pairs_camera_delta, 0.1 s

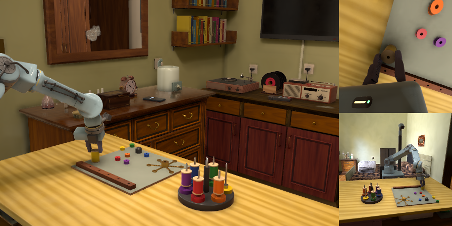R -263 135 1362, 5 83 55, 99 3 -14, 30. Base. Camera 527, 1 -97 -25

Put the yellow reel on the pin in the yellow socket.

position x=+0 y=-6 z=-1 grip=-6
